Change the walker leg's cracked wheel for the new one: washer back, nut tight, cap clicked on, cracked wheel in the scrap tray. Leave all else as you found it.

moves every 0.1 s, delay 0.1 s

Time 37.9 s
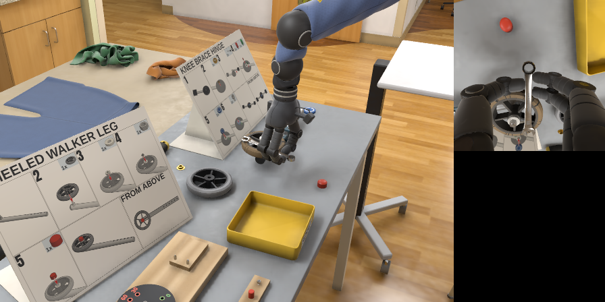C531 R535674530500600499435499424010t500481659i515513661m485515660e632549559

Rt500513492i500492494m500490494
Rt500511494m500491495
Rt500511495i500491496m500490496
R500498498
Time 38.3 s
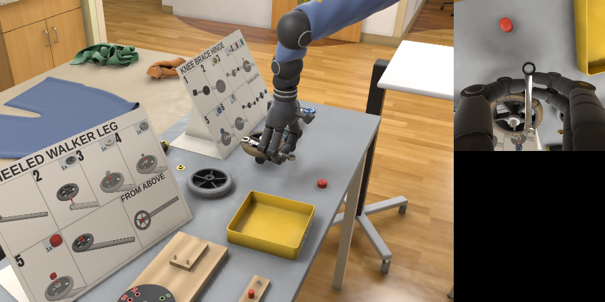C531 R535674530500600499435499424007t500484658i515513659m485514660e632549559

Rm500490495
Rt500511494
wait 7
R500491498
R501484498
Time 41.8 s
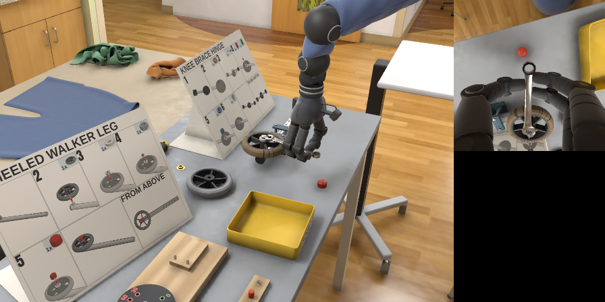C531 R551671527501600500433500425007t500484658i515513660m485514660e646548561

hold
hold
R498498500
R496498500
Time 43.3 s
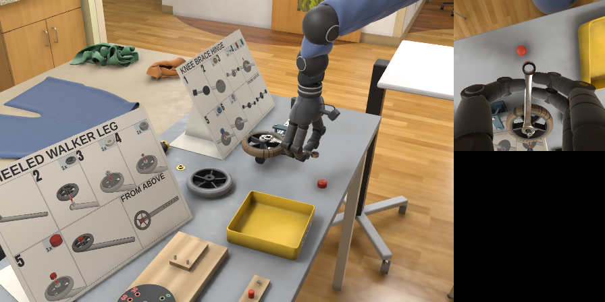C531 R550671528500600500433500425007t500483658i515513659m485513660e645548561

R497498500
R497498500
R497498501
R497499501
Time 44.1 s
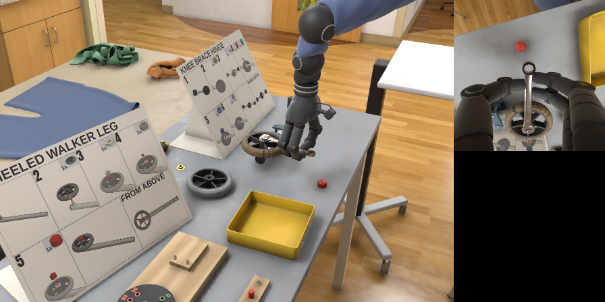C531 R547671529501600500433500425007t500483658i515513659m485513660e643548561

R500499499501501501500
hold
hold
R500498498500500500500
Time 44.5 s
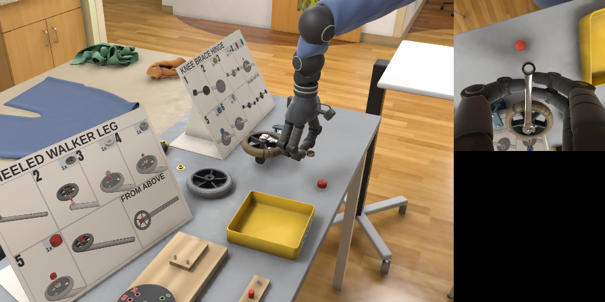C531 R547671529500600500433500426007t500483658i515512659m485513660e644548561

hold
R501498500500498500500
R504498504500494500500
R506498506500492500500
R507498507500491500500
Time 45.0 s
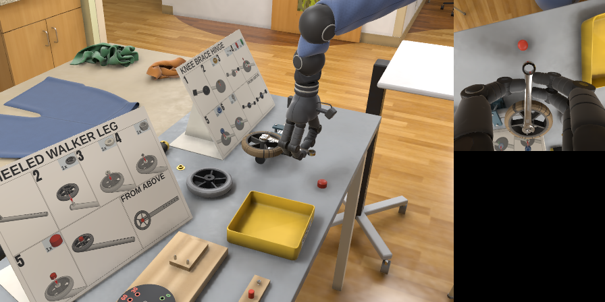C531 R548671530500600500439500421007t500484658i515513659m485514660e645549561

R507499508500491500500
R507499509500490500500i500491496m500489493
R505498507500492500500e507499500
R503498503
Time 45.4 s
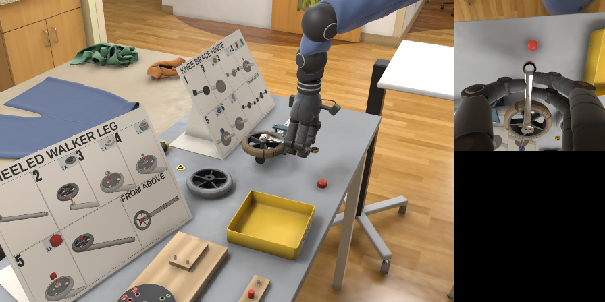C531 R550671534500600500450500414007t500484658i515513659m485514660e648548561

hold
hold
R503498505501495500500
R506498509501490501500
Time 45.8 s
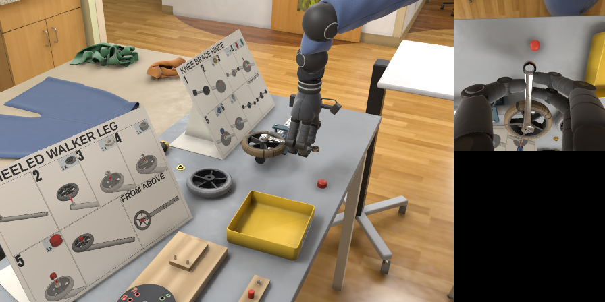C531 R551671535500600501454501411007t500484658i515513659m485514660e649548561

R506498511500488501500
R506499512500488500500
R505499512500489500500
R504498511500488500500
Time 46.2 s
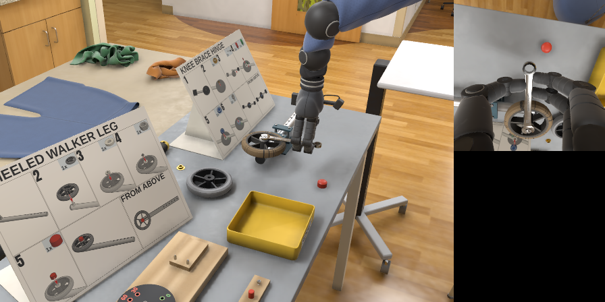C531 R553671540500600500470500405007t500484658i515513659m485514660e652549562

R504498511500488500500e506499500
R503498511500488500500
R503498511500488501500
R502498511501488501500
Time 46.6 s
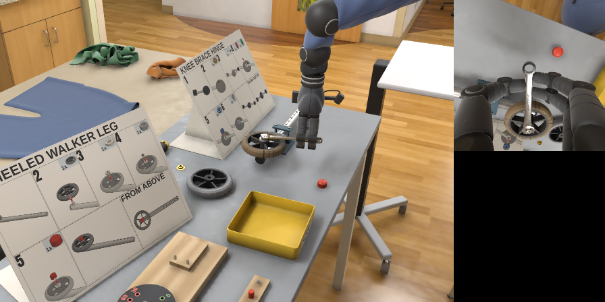C531 R554671546500600500488500401007t500484658i515513659m485514659e655548562

R502498511501489500500
R501498511500489500500
R500498511500488500500
R499498512501488500500
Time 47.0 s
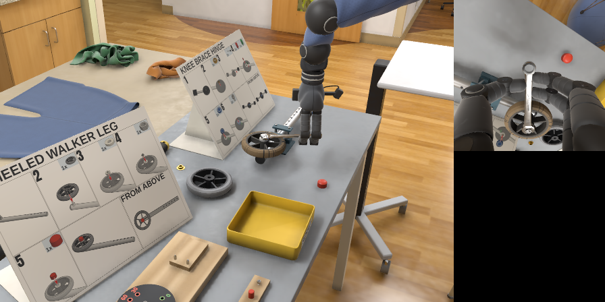C531 R554671551500600500505500400007t500484658i515513659m485514659e655548562

R499498511501489500500e499498500
R498498511500489501500e499497499
R498498511500488501500e500500500
R498499510501489500500e499503501
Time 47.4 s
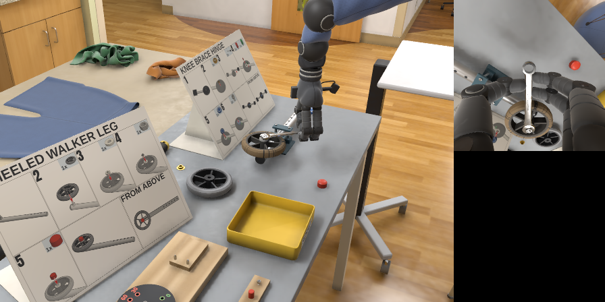C531 R553671555500600500520500402007t500484658i515513659m485514659e655547561

R500498507501493500500e499503501
R502498503e503502501
R506498502e506502501
R509498503e508503501
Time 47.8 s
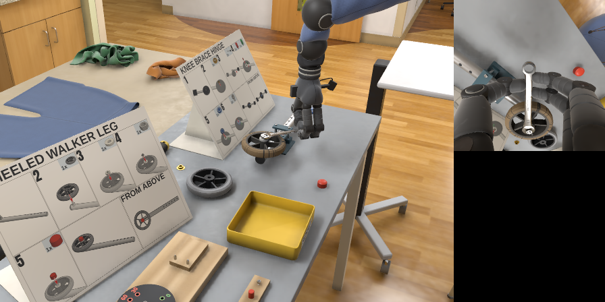C531 R554671558500600501526501403007t500484658i515513659m485514659e656547562

R511498505e510503501
R511497505
R508488503
R504479498500502500500
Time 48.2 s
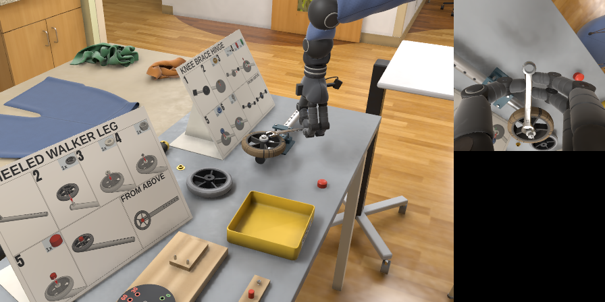C531 R558668561500600501526501403007t500484658i515513659m485513659e661547562

R498476487501509502500
R494479477502518503500
R492486472503525505500e504499499
R491494471502529506500e501501500
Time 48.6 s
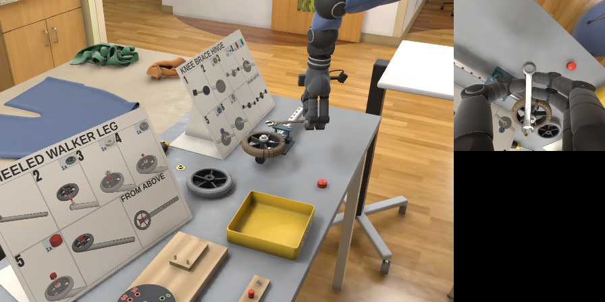C531 R556661552494600505497504400007t500484658i515513659m485513659e663544561

R490498470501532506500
R490498469500532506500
R490498469499532506500
R490498470499532506500e491503501
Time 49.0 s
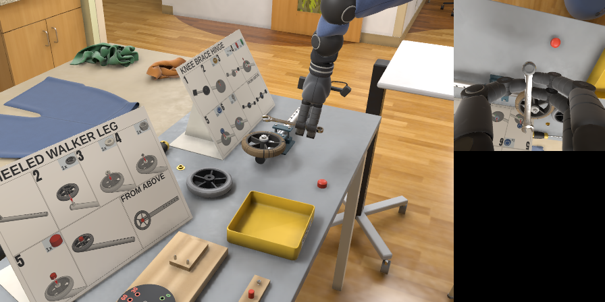C531 R552661541489599508458503409007t500484658i515513659m485513659e661545561

R489499470497532505500e487500500
R489499469496532504500e485500500
R489498469495532503500e483502500
R489498470495532502500e481502500
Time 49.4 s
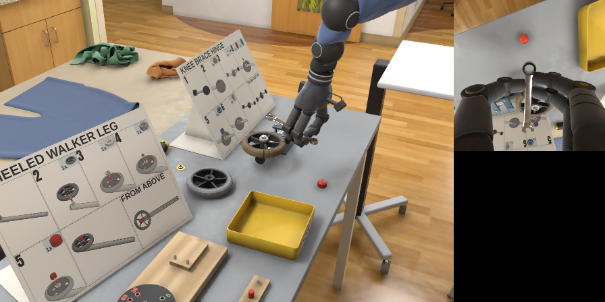C531 R547661527487599508418494443007t500484658i515513659m485513659e654544560

R489499470494532501500e479503500
R490502471493532500500e477503499
R490506473493531498500e476506500
R490512476493532497500e475510501
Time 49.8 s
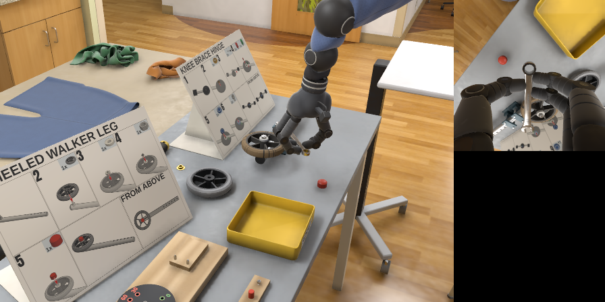C531 R543664515492600504401493486007t500484658i515513659m485513659e643544559

R493520482493531496500e479517504
R495525488493530496500e485521506
R498531494494526496500e488525507
R500536498496521497500e490527507
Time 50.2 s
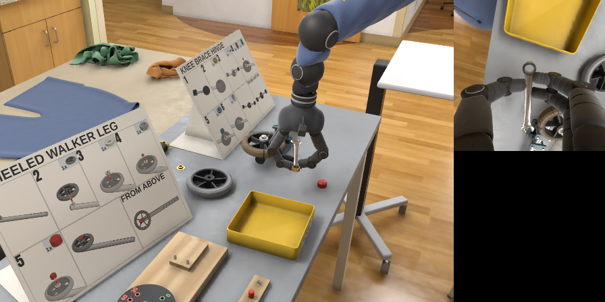C531 R542676511498600497404499527007t500484658i515513659m485513659e634552560

R500539499498512498500e491528507
R500538498e492526506
R500530498e495521505
R501520498e498514504
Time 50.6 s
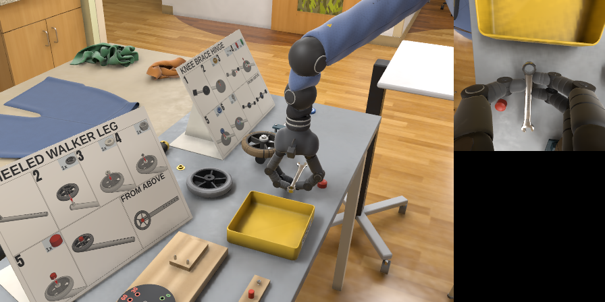C531 R542691511500600495406501534007t500484658i515513659m485513659e630561562

R501509498500500501500e500508502
hold
R500498499
hold
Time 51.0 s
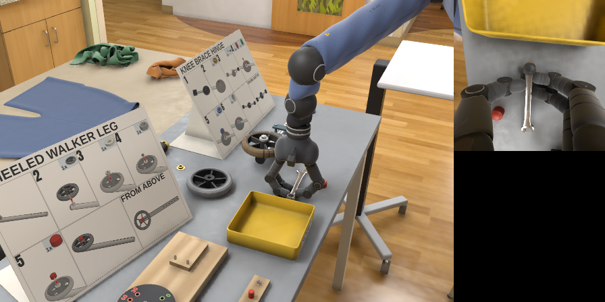C531 R542692511499600495406501534007t500484658i515513659m485513659e630563563

hold
hold
hold
R499499499
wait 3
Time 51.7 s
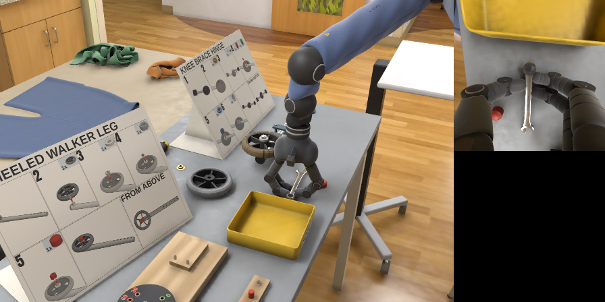C531 R542693511499600495406501534007t500484658i515513659m485513659e629563563

Rt500505498i500495498m500494497
R500497499t500501500i500499500m500499500
Rt500499500i500501500m500501500
R500497499t500498499i500503499m500503499
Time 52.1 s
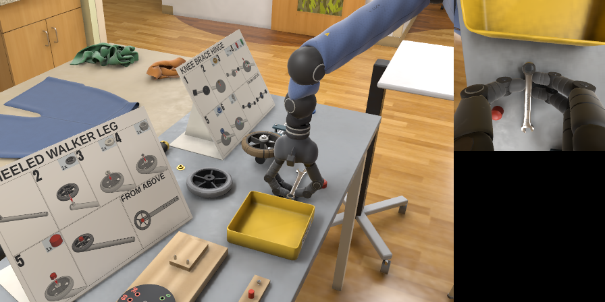C531 R542692511499600495406501534010t500482659i515514660m485515660e630563563

R500497499t500497499i500504499m500504499
Rt500492501i500509500m500508500
R501497498t500493500i500509501m500508501
R501495498t500496500
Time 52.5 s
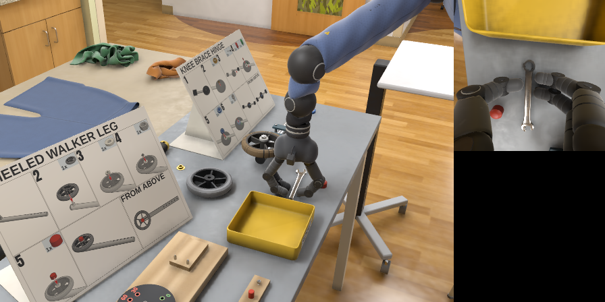C531 R542691511499600495406501534026t500474659i515523660m485523660e630563563

R500486499
R500476499
R500463498501502500500e510481497
R500455499502505501500e512475495
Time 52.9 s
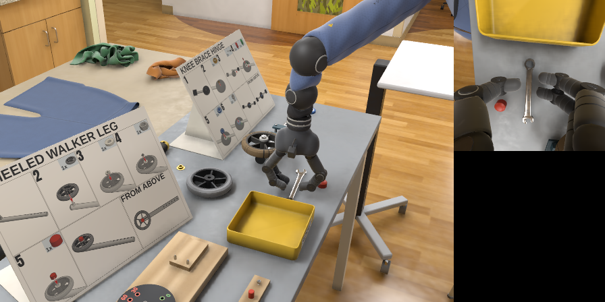C531 R542683511498600496406500535028t500474658i515525660m485524660e632558562

R498450503503507502500e514474494
R496452508503509502500e515477495
R491464522503510501500e510484496
R485477535502511501500e506493498
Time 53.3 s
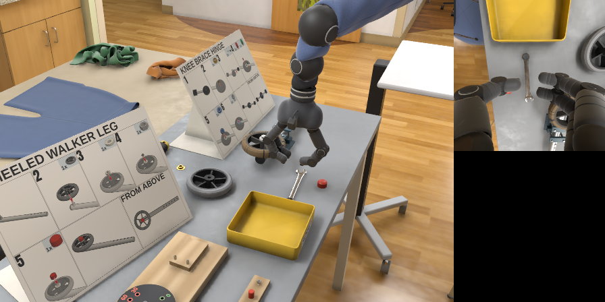C531 R540664516495600500411495546028t500474658i515525660m485524660e638547560

R482489543501511500500e500501500
R481496546501510499500e495504501
R480499546500510498500e488505500
R481501545500510497500e484505499
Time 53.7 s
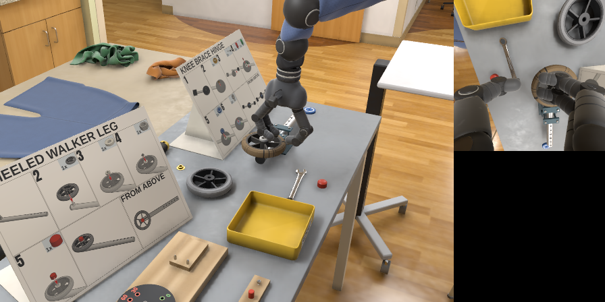C531 R530662537497600500421497561028t500474658i515525660m485524660e636548559

R483505540500509497500e482507499
R486511533500507497500
R492516519
R497516507501502500500
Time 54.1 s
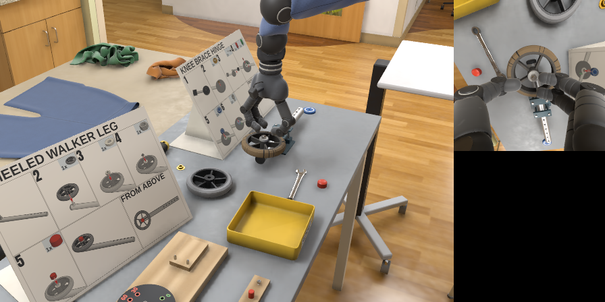C531 R525667549501600499426501567028t500474658i515525660m485524660e629551559

R500510499
hold
R500498498
hold
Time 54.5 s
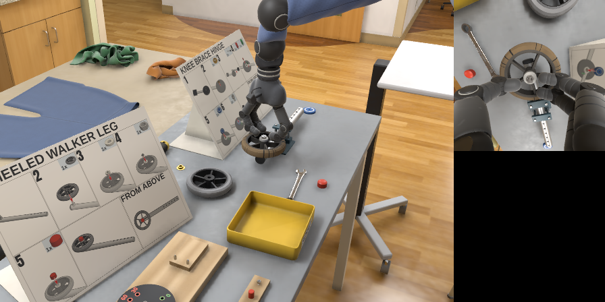C531 R525669549500600500426500568028t500474658i515525660m485524660e629553559

Rt500505500i500496500m500496500
R500499499500498500500t500506500i500495500m500495500
R500499499500497500500i500495500m500495500
R500498499500497500500t500503500i500495500m500495500
R500498499501497500500t500502500i500495500m500495500
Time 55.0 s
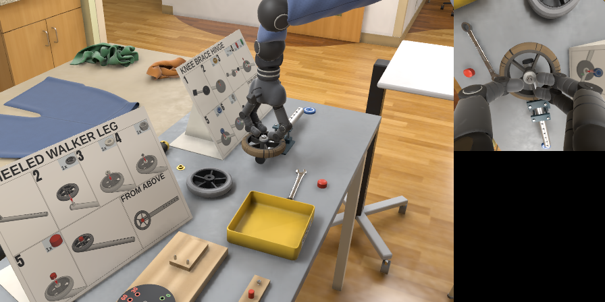C531 R525669549500600500424500565016t500480659i515519660m485519660e629553559

R500498499501497500500t500503500i500495500m500495500
R500499498500497500500t500503500i500495500m500495500
R500498498500497500500t500504500i500495500m500495500
R500498499500496500500t500504500i500495500m500495500
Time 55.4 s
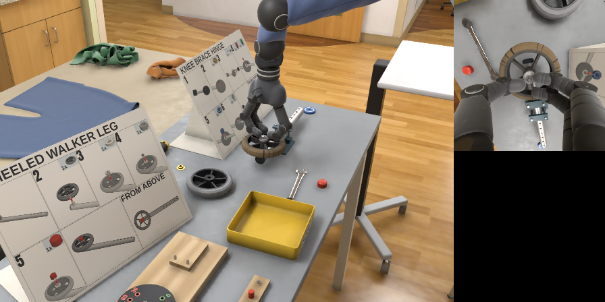C531 R525669549500600500422500562008t500483659i515514660m485513660e629552559

R499498499500490500500t500504500i500500499m500495500e498498499
R499499499500483500500t500500499i500498499m500500499
R499499499500473500500t500503497i500496497m500499498
R498499500500464500500t500506496i500493497m500497498e496494497
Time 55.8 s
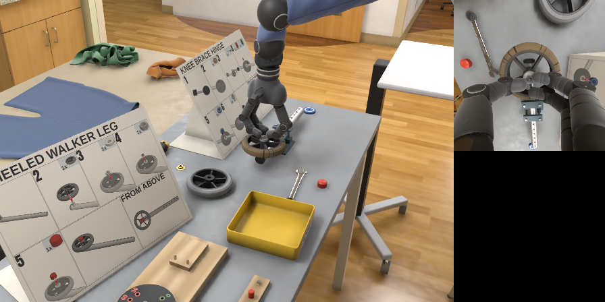C531 R524669550500600500409500541004t500485658i515514661m485509659e628551558

R498499500500457501500t500507495i500492496m500495497e495490495
R497498499500453501500t500507496m500496498
R497498499500450500500t500508496i500491496m500497499e493489494
R497499499500449500500
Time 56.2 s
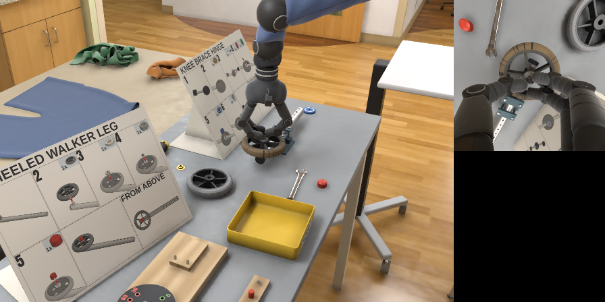C531 R523669550500600500401500485001t500485658i515514660m485505657e626546556

R497499498500450500500i500490496e492488493
R497499498500450501500t500508496m500499500
R498499497500449501500i500489495m500499500e493488493
R498499497500449500500
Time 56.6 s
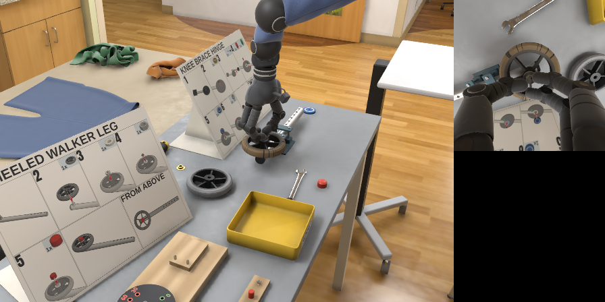C531 R522669549500600500445500417000t500486659i515514661m485504657e624540553

R498499496500448500500e491487491
R499499496500447501500e492487491
R500500496500447501500e493487491
R501500496500448500500e492487491
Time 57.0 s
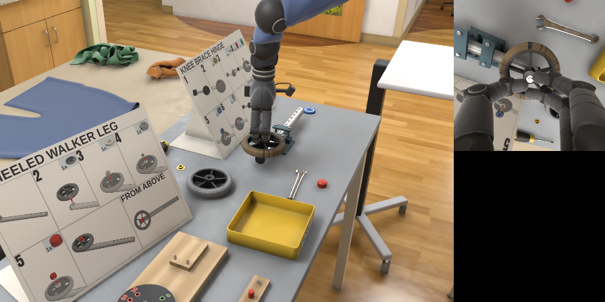C531 R522669548500600500508500400000t500487659i515514661m485503657e621533548

R501500496500447500500e492487490
R502500496500447501500e493486490
R502500497500447501500e494486489
R503500497500447501500
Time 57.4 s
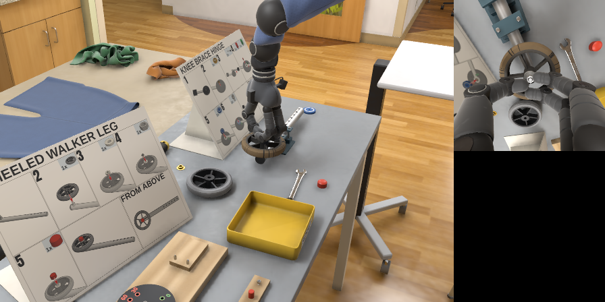C531 R522669547500600500575500434000t500487658i515515661m485503657e618526543

R503500498500448500500
R503500499500450500500
R503499499500451500500e498497498
R504499500499452501500e503503504
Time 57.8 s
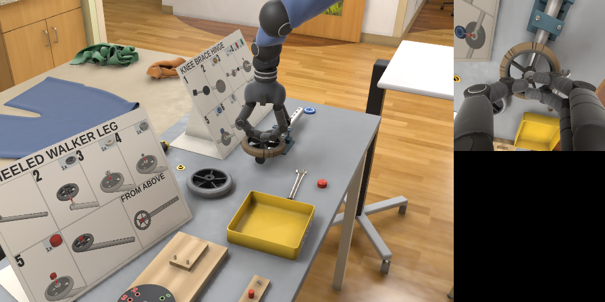C531 R523669546500600500599500511000t500487658i515515662m485503657e617521540

R504500500499452501500e503505505
R504500501500451501500e502504503
R503500501500451500500e501505503
R503500501500452500500e500505503
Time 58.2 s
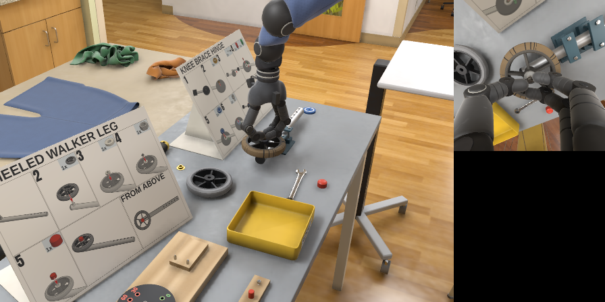C531 R525668546500600500568500573000t500487658i515514661m485503657e618521540

R502500502500452500500e500505503
R502500502500452500500e500505503
R501500502500463500500
R500500501500482500500
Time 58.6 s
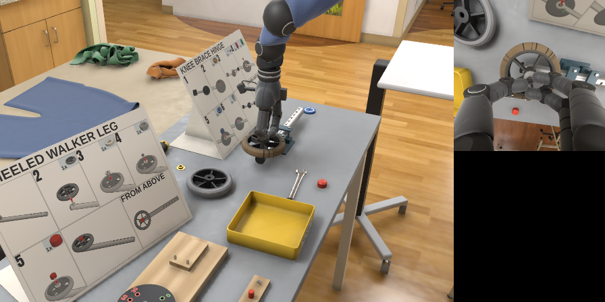C531 R525668547500600500516500599000t500486658i515514661m485503657e619521540

hold
R500500499
R500499499500500500500
hold
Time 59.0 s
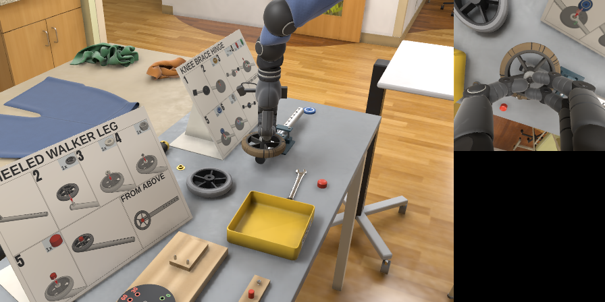C531 R525668548500600500506500600000t500486659i515514661m485503657e619521540

hold
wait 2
R500498499500500500500
hold
hold
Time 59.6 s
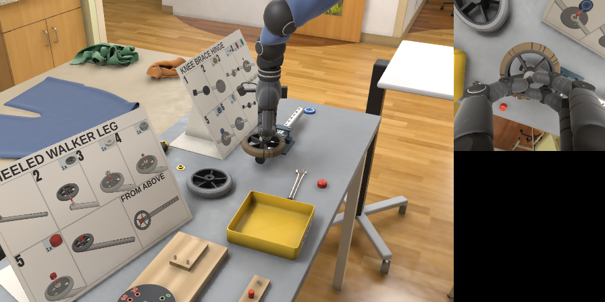C531 R525668548500600500505500600000t500486659i515514662m485503657e619521540

hold
R500499498500503500500t500505497i500492496e500508505
R500500499500506500500t500501499i500498499e502512509
R500500498500512500500t500499500i500501500m500501500
R500500498500518500500t500497500i500503500m500503500
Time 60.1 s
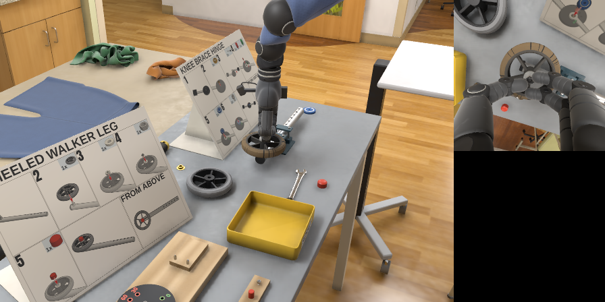C531 R525668548500600500513500599000t500486659i515514661m485503657e620523542

R499500497500527499500t500496500i500505500m500504500
R499499497501536499500t500495500i500505500m500508501
R498499496501544500500t500498500i500502499m500509502
R498498496501549500500i500500499m500508502
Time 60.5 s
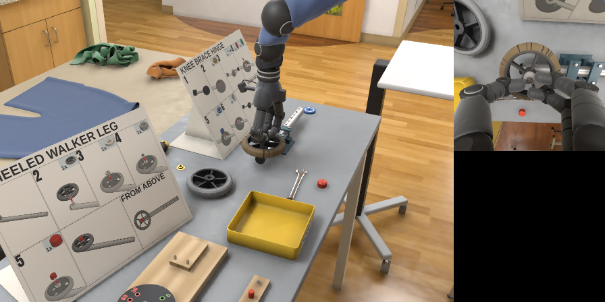C531 R525669547500600500566500575012t500481659i515518661m485512658e622528546

R498498497500551500500m500506502e502517510
R496499497500551499500
R496499498500551499500
R497499499500551499500i500499500m500501501
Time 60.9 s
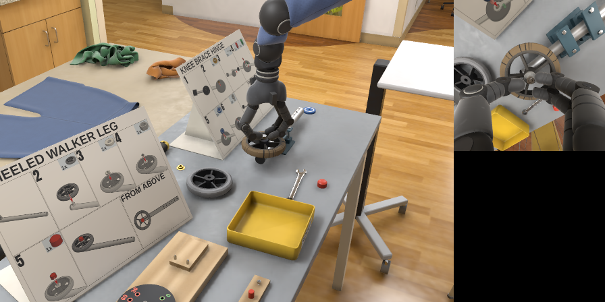C531 R524669546500600499598500520013t500481659i515518660m485516659e623535550

R497498499501551500500e502516508
R497499499501551500500
R497498500501551500500
R498499501500551499500e500516507
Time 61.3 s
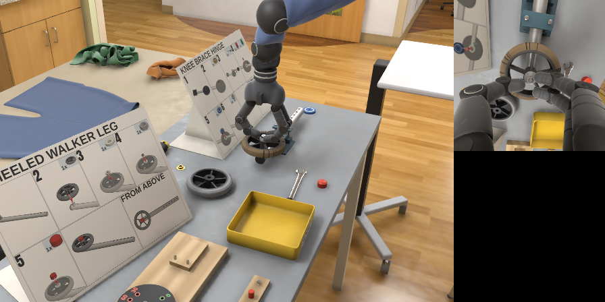C531 R522669547500600500581500441013t500481659i515517660m485517660e624542554

R498499502500551499500
R498499502500552499500
R499499501501551500500e501516507
R500498501501551500500
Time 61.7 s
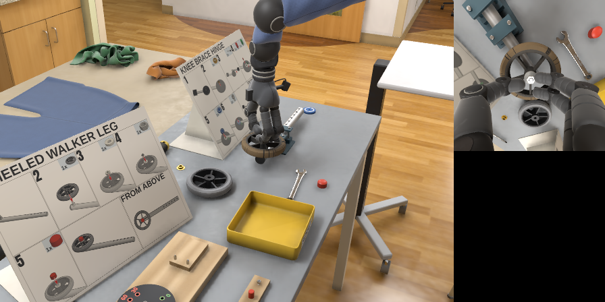C531 R522669548500600500519500402013t500481659i515517660m485517660e625547556

R501498501500551499500e503514506
R501499502500551499500
R501499502501552499500e502514505
R502499501501552500500
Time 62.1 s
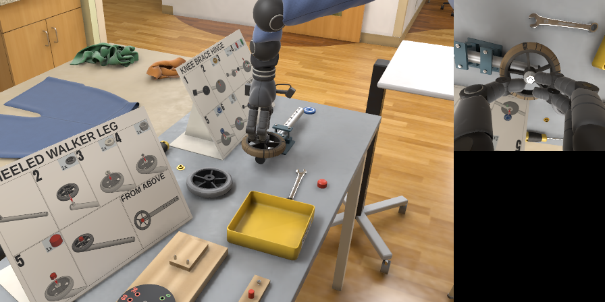C531 R522669549500600500455500411013t500481659i515517660m485517660e626553558

R503498501500551500500e504513505
R503499501500550500500
R503498500500550499500
R503499499500549499500e502511504
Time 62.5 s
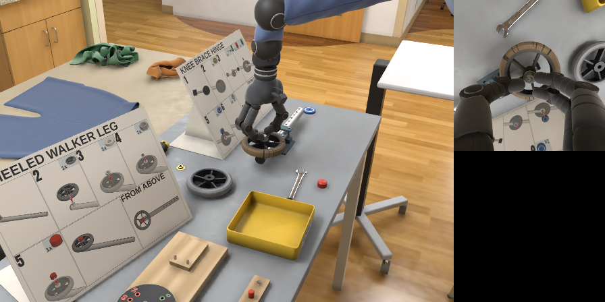C531 R523669550500600500404500473013t500481659i515517660m485517660e628558561

R503499498500549499500
R503498497501549500500
R503498497501549500500e503512504
R503499497500549499500
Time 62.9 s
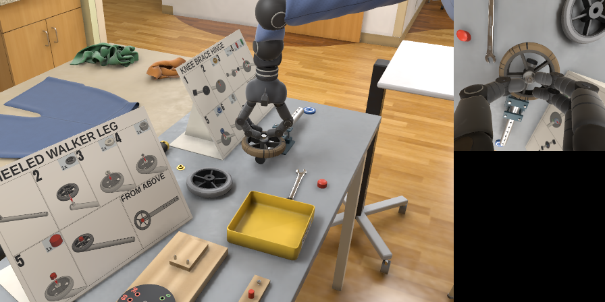C531 R525669550500600500409500542013t500481659i515517660m485517660e630561562

R502499497500542499500e500508502
R501499498500523500500
hold
R500498498500501500500
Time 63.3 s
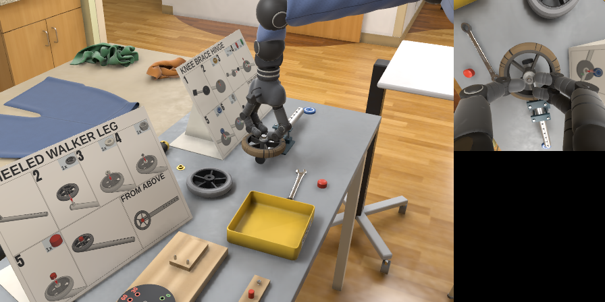C531 R525669549500600500426500567013t500481659i515517660m485517660e630563563

hold
R500498499
R501498499501499500500t500505500i500495500m500495500
R501498499501498500500e499496499
